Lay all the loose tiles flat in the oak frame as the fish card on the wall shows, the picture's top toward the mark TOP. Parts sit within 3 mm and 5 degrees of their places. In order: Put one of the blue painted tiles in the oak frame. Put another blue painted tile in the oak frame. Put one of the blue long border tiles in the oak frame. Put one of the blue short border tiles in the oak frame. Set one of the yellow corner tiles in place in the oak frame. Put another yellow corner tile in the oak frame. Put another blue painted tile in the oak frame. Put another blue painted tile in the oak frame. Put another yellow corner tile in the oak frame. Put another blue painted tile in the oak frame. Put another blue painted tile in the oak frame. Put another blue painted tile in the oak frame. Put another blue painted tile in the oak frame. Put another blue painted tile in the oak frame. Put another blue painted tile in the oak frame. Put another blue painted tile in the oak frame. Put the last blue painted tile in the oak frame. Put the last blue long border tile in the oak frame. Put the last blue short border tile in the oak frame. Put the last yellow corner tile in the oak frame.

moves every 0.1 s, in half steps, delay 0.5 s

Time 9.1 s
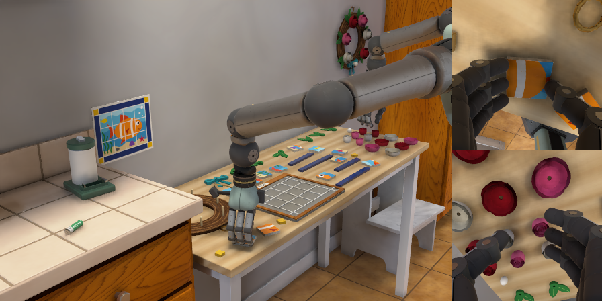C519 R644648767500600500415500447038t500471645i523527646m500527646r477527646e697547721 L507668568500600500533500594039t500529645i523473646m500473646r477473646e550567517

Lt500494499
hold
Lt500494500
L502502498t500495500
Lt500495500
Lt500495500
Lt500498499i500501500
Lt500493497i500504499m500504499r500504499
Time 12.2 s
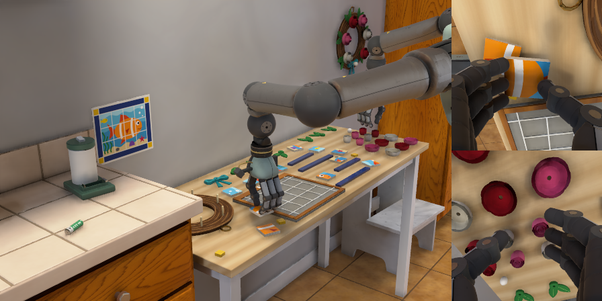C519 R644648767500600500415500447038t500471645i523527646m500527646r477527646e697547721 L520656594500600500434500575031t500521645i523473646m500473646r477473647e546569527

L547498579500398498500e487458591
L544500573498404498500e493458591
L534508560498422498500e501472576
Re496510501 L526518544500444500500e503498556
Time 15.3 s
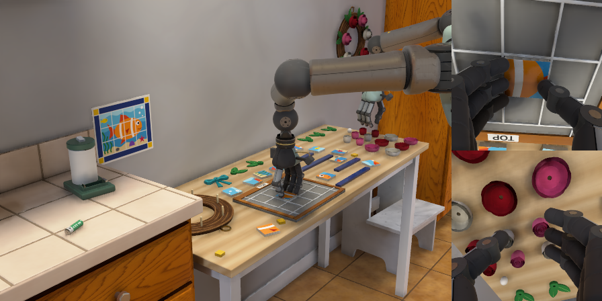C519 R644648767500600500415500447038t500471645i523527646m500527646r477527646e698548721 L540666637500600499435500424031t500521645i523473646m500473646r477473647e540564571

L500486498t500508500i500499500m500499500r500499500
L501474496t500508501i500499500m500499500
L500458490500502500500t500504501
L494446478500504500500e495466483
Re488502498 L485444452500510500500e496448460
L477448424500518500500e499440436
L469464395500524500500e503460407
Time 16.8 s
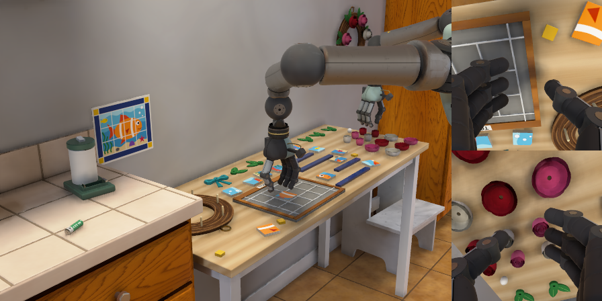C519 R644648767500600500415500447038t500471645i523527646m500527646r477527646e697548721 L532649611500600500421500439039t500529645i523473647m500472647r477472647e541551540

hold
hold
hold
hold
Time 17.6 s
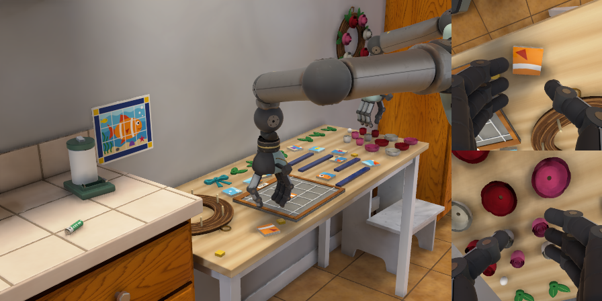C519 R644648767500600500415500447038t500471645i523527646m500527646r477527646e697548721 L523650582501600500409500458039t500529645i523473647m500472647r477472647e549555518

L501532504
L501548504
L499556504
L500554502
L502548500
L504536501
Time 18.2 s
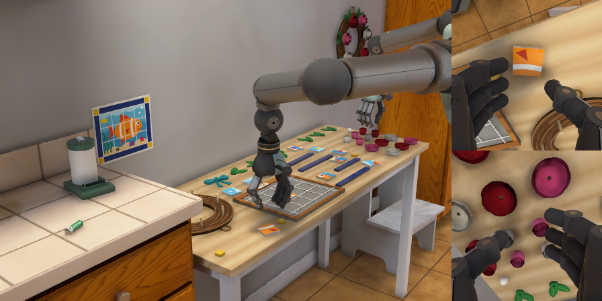C519 R644648767500600500415500447038t500471645i523527646m500527646r477527646e697548721 L523652583500600500409500458039t500529645i523473647m500472647r477472647e549555519

L502522500
L502510500
hold
hold
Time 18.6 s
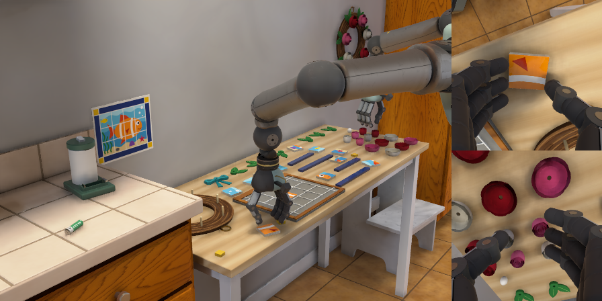C519 R644648767500600500415500447038t500471645i523527646m500527646r477527646e697548721 L523664584500600499409500458039t500529645i523473647m500472647r477472647e547557523

hold
Lt500496500m500503500r500503500
Lt500494500m500505500r500505500
Lm500501500
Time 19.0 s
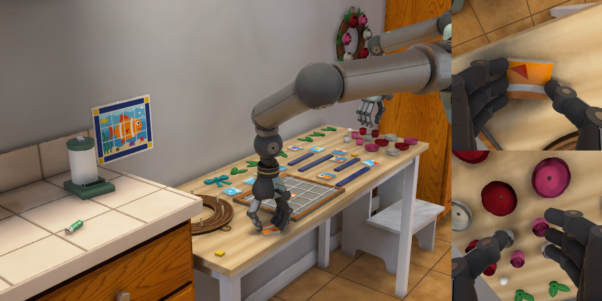C519 R644648767500600500415500447038t500471645i523527646m500527646r477527646e697548721 L523668584500600500409500458039t500529645i523472647m500472647r477472647e546559525

Lt500494500m500499500r500499500
Lt500494499m500499500r500499500
Lt500494499
Lt500494500
hold
R502498498 Lt500495500
L504504499t500494500
Lt500495498i500502499m500503499r500503499
Lt500490496i500505499m500505499r500505499
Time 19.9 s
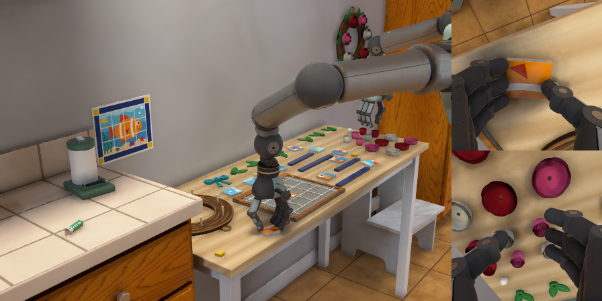C519 R644648767500600500415500447038t500471645i523527646m500527646r477527646e697548721 L523668584500600500409499458034t500524645i523472646m500473647r477474647e546559525

Lt500486494i500507498m500507498r500507498
Lt500486495i500506499
L504504499500500500500m500506499
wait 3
L504494499
L504480499
L505462505500502500500
L509450514500508500500
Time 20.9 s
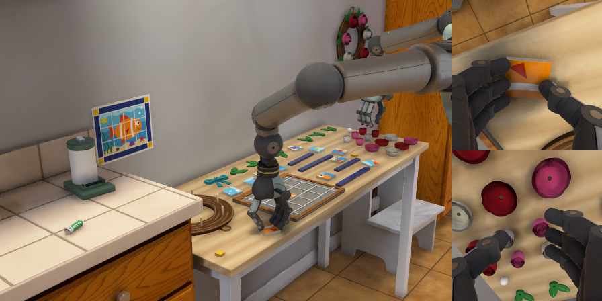C519 R644648767500600500415500447038t500471645i523527646m500527646r477527646e697548721 L523668584499600500409500458031t500522645i523474646m500474646r477474646e546559525

L519452537500520500500
L528464561500532500500e482480547
L539478586500544500500
L546490602500552502500
L549496606500556502500
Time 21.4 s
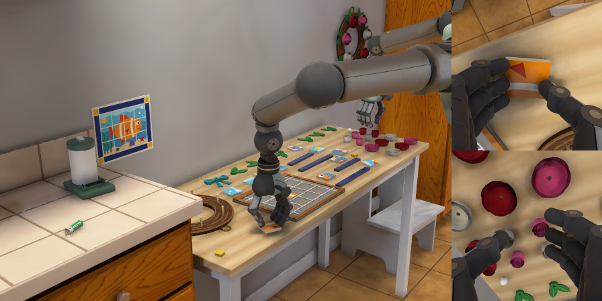C519 R644648767500600500415500447038t500471645i523527646m500527646r477527646e697548721 L523664584500600500409500458030t500522645i523474646m500474646r477474646e547558523

L550498611500560500500
L549498606500558500500e488488616
L551498609500558500500e495488620
L549498608502556500500e504490617
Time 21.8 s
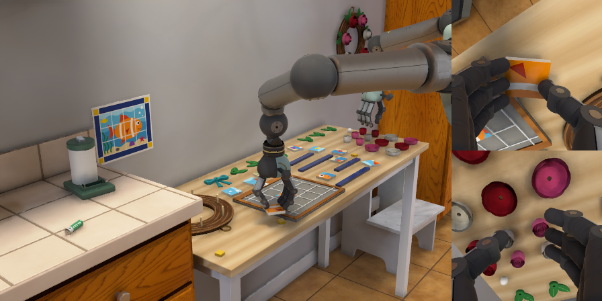C519 R644648767500600500415500447038t500471645i523527646m500527646r477527646e697548721 L529657597500600500402500480030t500522645i523473646m500474646r477474646e543554532

L546502602502554500500
L537512579500544500500
L529522559500532500500
L515522534502518500500
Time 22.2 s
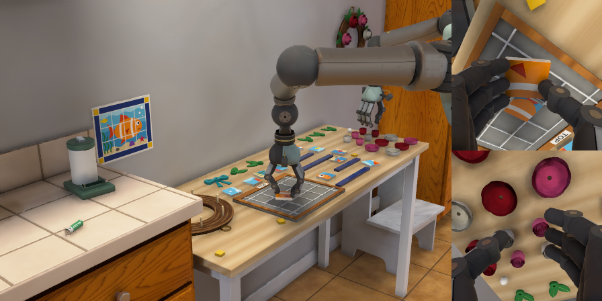C519 R644648767500600500415500447038t500471645i523527646m500527646r477527646e698548721 L537657618500600500402500518030t500522645i523473646m500474646r477474646e539552555

L506518511
L502510500
hold
hold
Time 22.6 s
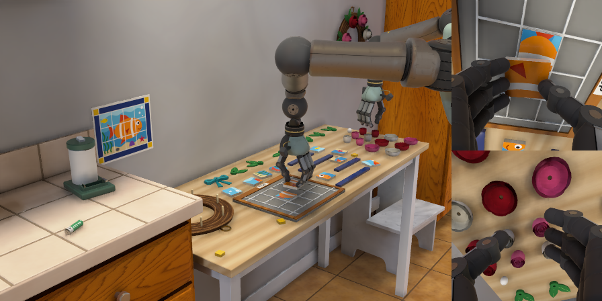C519 R644648767500600500415500447038t500471645i523527646m500527646r477527646e698547721 L548658643500600500419500559030t500522645i523473646m500474646r477474646e541551578

L500498498
hold
hold
hold
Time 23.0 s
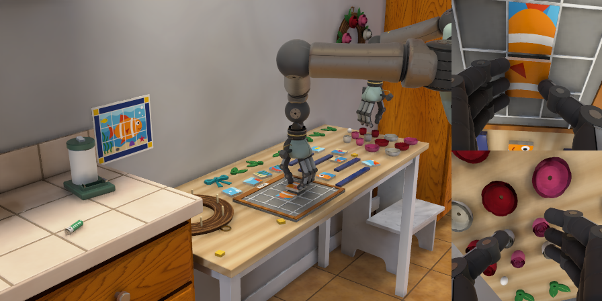C519 R644648767500600500415500447038t500471645i523527646m500527646r477527646e698547721 L550662648500600500424500565030t500522645i523473646m500474646r477474646e542554583

L498498498
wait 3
L502502498
L502508500
L502512500
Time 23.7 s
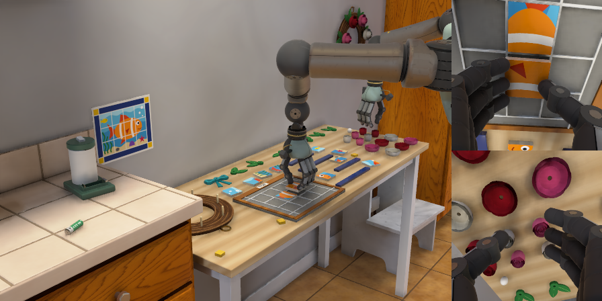C519 R644648767500600500415500447038t500471645i523527646m500527646r477527646e698547721 L550662648500600500424500565030t500522645i523473646m500474646r477474646e542554583

L502514500
L500512498
L500508498
hold
hold
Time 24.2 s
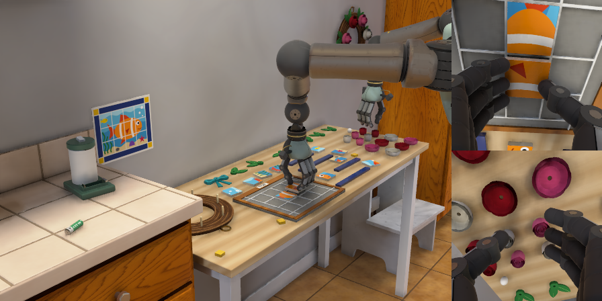C519 R644648767500600500415500447038t500471645i523527646m500527646r477527646e698547721 L550663648500600500424500565030t500522645i523473646m500474646r477474646e542554583

Lt500489496i500505499m500506499
Lt500496498i500503499m500503499r500503499
L500498498t500504500i500500501m500501500r500501500
L500496498t500507500i500499500m500499500r500499500
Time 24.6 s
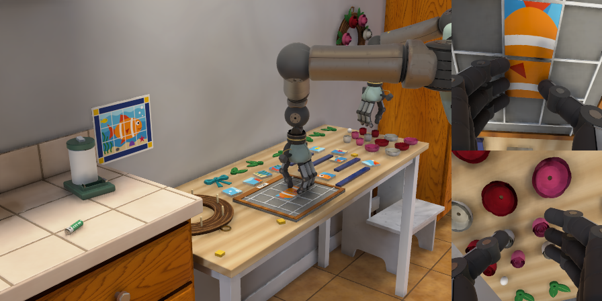C519 R644648767500600500415500447038t500471645i523527646m500527646r477527646e698547721 L550666648500600500424500565030t500522645i523473646m500474646r477474646e542556584

L500486498t500508500
L502474498t500506500
L510458500t500503500i500499500
L523448505
L550446516500502500500
L582450529e517470544
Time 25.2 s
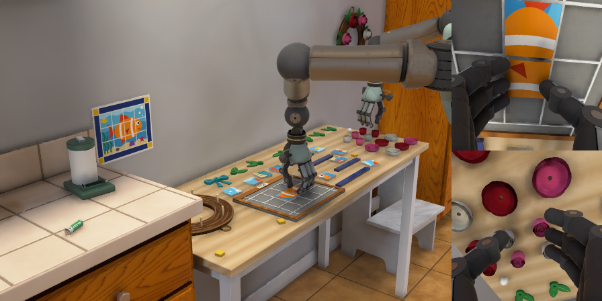C519 R645648767500600500415500447038t500471645i523527646m500527646r477527646e698547721 L550666648500600500424500565031t500523645i523474646m500474646r477474646e542556584

L612464542498502500500e528478571
L631480548498502500500
L627492547498502500500
L610498539
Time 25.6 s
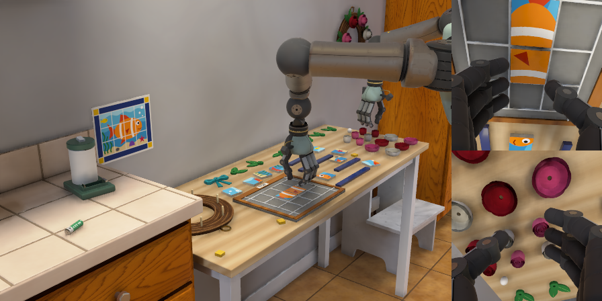C519 R644648767500600500415500447038t500471645i523527646m500527646r477527646e698547721 L552658648500600501424499565039t500529645i523473646m500473646r477473646e542552583

L578500528500502500500
L546500514e525494538
L522500504e514486519
L506498499e503496505
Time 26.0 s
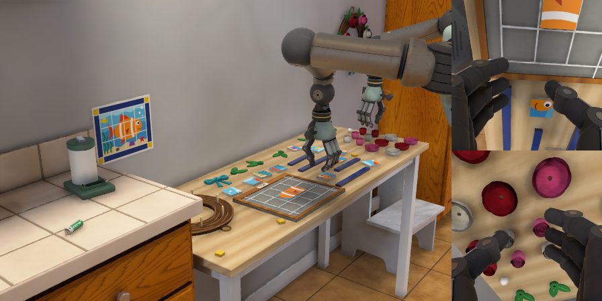C519 R645648767500600500415500447038t500471645i523527646m500527646r477527646e698548721 L570650656500600500425500566039t500529645i523473646m500473646r477473646e547548596

Le500504500
hold
hold
L500502500t500499500i500501500m500501500r500501500
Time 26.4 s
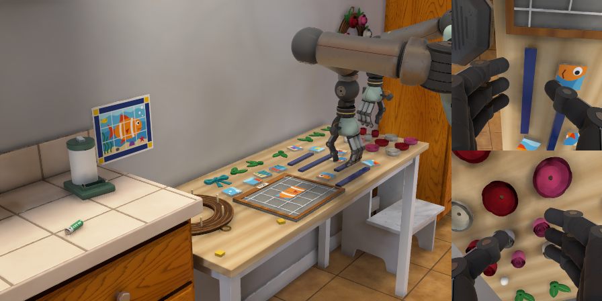C519 R645649767500600500415500447038t500471645i523527646m500527646r477527646e698548721 L591650664500600500426500567039t500529645i523473646m500473646r477473646e555548609

L504506503t500495500i500505500m500505500r500505500
L507512508t500492500i500508500m500508500r500508500
L510516510t500489500i500511500m500511500r500511500
L511518515t500494500i500504500m500504500r500504500
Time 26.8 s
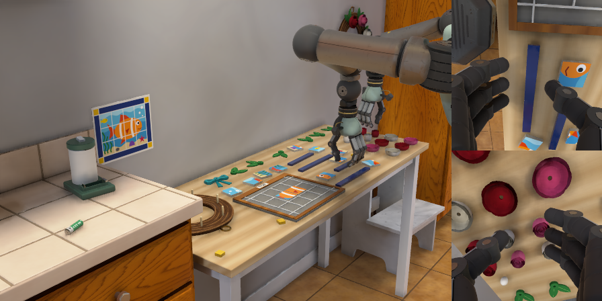C519 R645649767500600500415500447038t500471645i523527646m500527646r477527646e698548721 L593650665500600500426500567039t500529645i523473646m500473646r477473646e556548610

L515520517t500496499m500502500r500502500
L516522520500498500500t500499500i500501500m500501500r500501500
L518524522t500496500i500504500m500505500r500505500
L517522524
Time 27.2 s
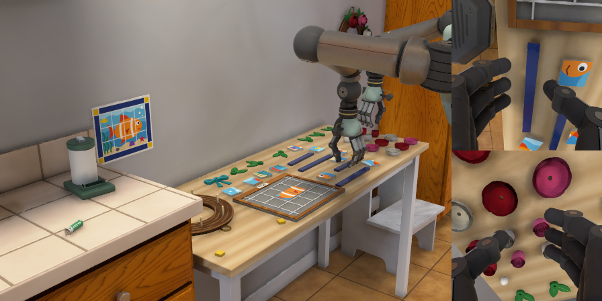C519 R645648767500600500415500447038t500471645i523527646m500527646r477527646e698548721 L594651666500600500426500567032t500526645i523476646m500476646r477476646e556549611

L517522524t500496500i500504500
L518522522t500497499i500501500
L516520520t500492497i500504499m500504499r500504499
L516518520502498500500t500501500i500499500m500499500r500499500
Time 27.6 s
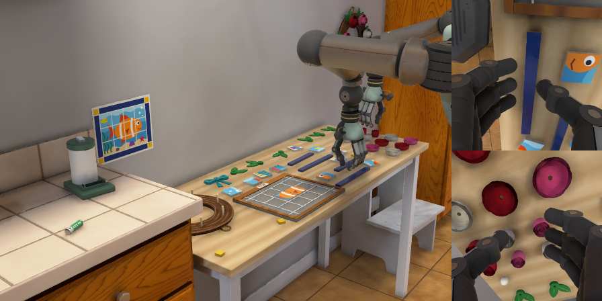C519 R645648767500600500415500447038t500471645i523527646m500527646r477527646e698548721 L597656670500600499425500567020t500520644i523481646m500482646r477482646e560552616

L515518517t500497499i500502499m500502499r500502499
L511516515t500502502i500500501m500499501r500499501
L508514512t500500501i500501500m500501500r500501500
L507512506t500496499i500502500m500502500r500502500
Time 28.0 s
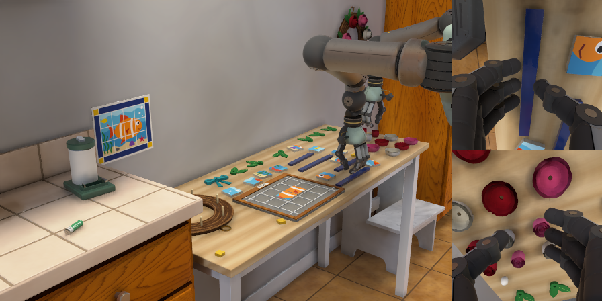C519 R645649767500600500415500447038t500471645i523527646m500527646r477527646e698548721 L601662676500600499425501566012t500516645i523485646m500486646r477486646e565556621

L504510501t500501500i500501500m500499500r500499500
L502506500m500499500r500499500
Lt500503501i500499500
hold
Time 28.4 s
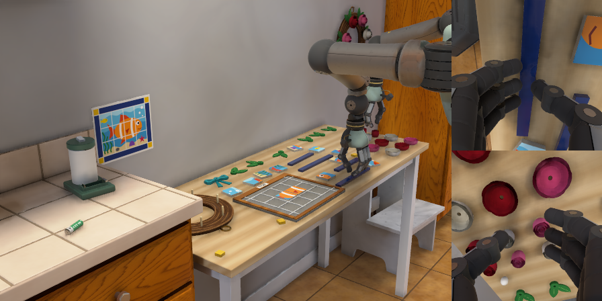C519 R645648767500600500415500447038t500471645i523527646m500527646r477527646e698548721 L604666680500600500424500566009t500514644i523486646m500487646r477487646e569559625

Lt500501501m500499501r500499501
Li500499501
Lr500499501
Lt500499500i500501500
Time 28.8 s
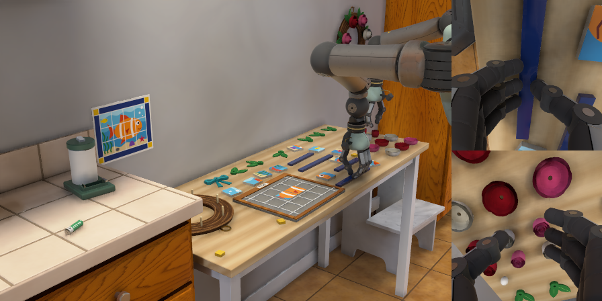C519 R645648767500600500415500447038t500471645i523527646m500527646r477527646e698548721 L605668681500600500425500566007t500513644i523487646m500488646r477488646e570561626

Li500505500
Li500501500m500501500r500501500
Lt500495498i500503499m500503499r500503499
Lr500504499
Lt500495498m500503499
Lm500503499r500503499
Lt500497499i500502499
Lt500497499i500502499m500503499r500503499
Lt500496499i500503499
Lt500495498m500503499r500503499
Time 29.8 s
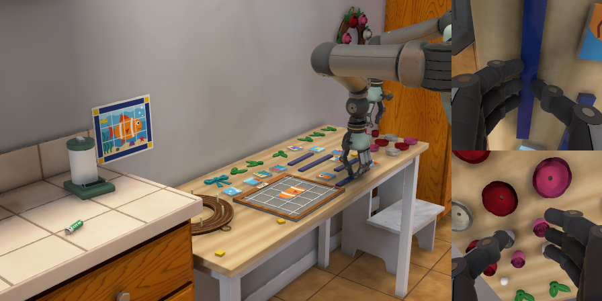C519 R645648767500600500415500447038t500471645i523527646m500527646r477527646e698548721 L605668681500600500425500566008t500513644i523488647m500487647r477487647e570561626

Li500503499m500503499r500504499
L498498498t500494498m500504499
Lt500493497i500503499r500504499
Lt500492497i500504499
Lt500491496m500505498r500505498
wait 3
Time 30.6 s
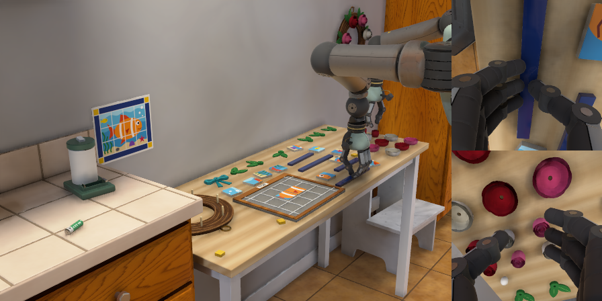C519 R645648767500600500415500447038t500471645i523527646m500527646r477527646e698548721 L605668681500600500425500566003t500511643i523490646m500490646r477490646e570561626

L498488498
L499476496
L496462491
L488454479
L468456457e459466463
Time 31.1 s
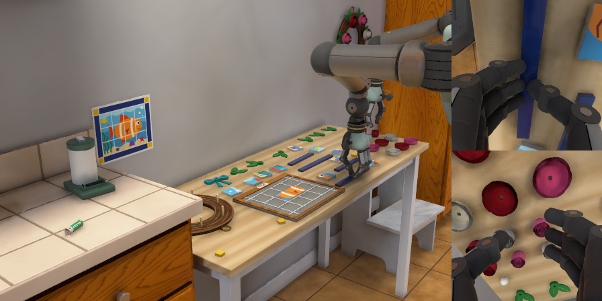C519 R645648767500600500415500447038t500471645i523527646m500527646r477527646e698548721 L605668681500600500424500566003t500510644i523490646m500490646r477490646e570561626

L451468433e446472444
L431480408e429480418
L419492389e422484396
L414498384500500498500e431490388
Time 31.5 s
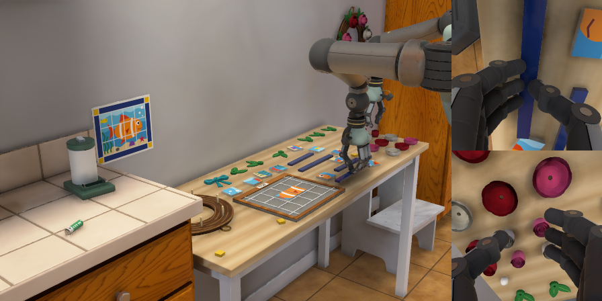C519 R645649767500600500415500447038t500471645i523527646m500527646r477527646e698548721 L604662680500600500425500566003t500510644i523490646m500490646r477490646e569558625

L413500380e436494374
L417500387e450498375
L420502393e464500380
L434512413e476504401
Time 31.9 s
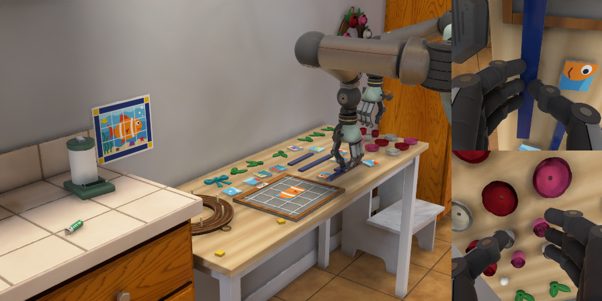C519 R645648767500600500415500447038t500471645i523527646m500527646r477527646e698548721 L592656665500600500425499566003t500510644i523490646m500490646r477490646e557552612

L452520437e489508436
L473524462
L489518483
L497510495
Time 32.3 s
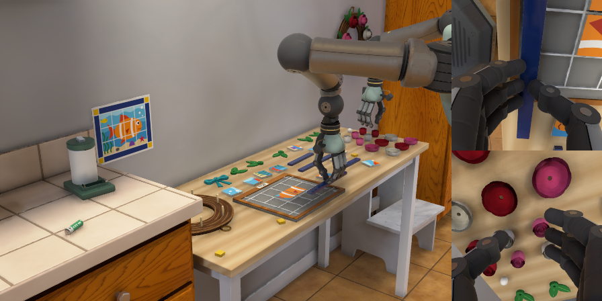C519 R645648767500600500415500447038t500471645i523527646m500527646r477527646e698548721 L573657640500600501425500566003t500510644i523490646m500490646r477490646e543550585

hold
L502498498
hold
hold
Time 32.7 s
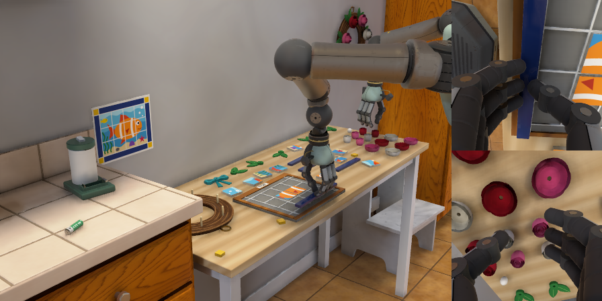C519 R644648767500600500415500447038t500471645i523527646m500527646r477527646e698548721 L564661627501600500425500566003t500510644i523490646m500490646r477490646e540552569

hold
L502498500
hold
hold
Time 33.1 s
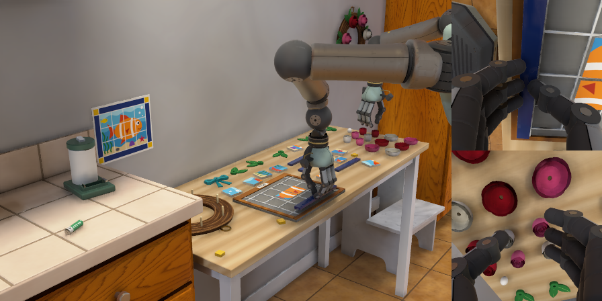C519 R644648767500600500415500447038t500471645i523527646m500527646r477527646e698548721 L563662627500600500425500566003t500510644i523490646m500490646r477490646e539552568

hold
L500504500
L500508500
L500512500
L500512500
L500512498
L502510498
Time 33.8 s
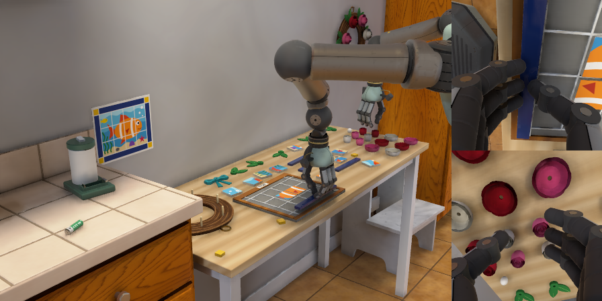C519 R644648767500600500415500447038t500471645i523527646m500527646r477527646e698548721 L564662627500600500425500566003t500510644i523490646m500490646r477490646e539552569

hold
hold
hold
Lt500492496m500504498r500504498
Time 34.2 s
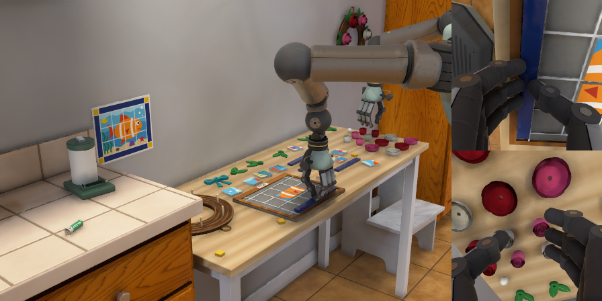C519 R644648767500600500415500447038t500471645i523527646m500527646r477527646e698548721 L563665628500600500425500566003t500510644i523490646m500490646r477490646e539554569

Lt500497498i500501499m500501499r500501499
L500498498t500503500i500498500m500498500r500498500
L500496498t500505501i500497501m500497501r500496501
L500486498t500505502i500496501m500496501
L502474500i500498501m500498501
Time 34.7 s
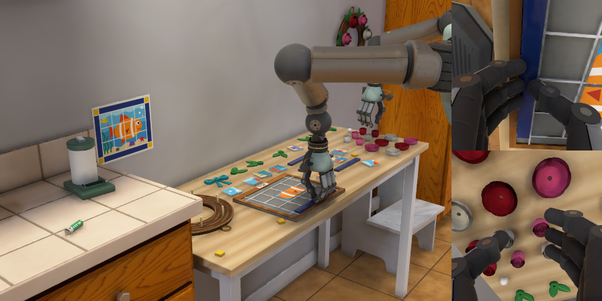C519 R644648767500600500415500447038t500471645i523527646m500527646r477527646e698548721 L563666627500600500425500566003t500510644i523490646m500490646r477490646e540555570

L505458505r500499500
L509448516
L520444539
L532450562e516470571
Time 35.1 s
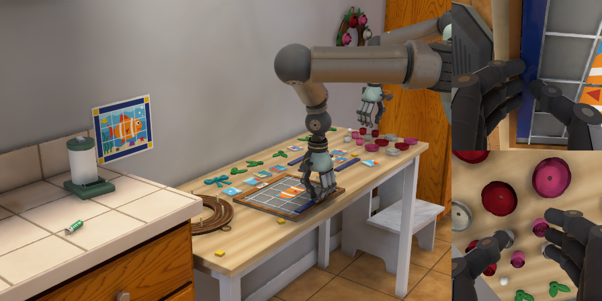C519 R644648767500600500415500447038t500471645i523527646m500527646r477527646e698548721 L563666627500600500425500566007t500513644i523488646m500488646r477488646e540555570

L543466587498502502500
L551480607
L557492616500502500500
L556498614
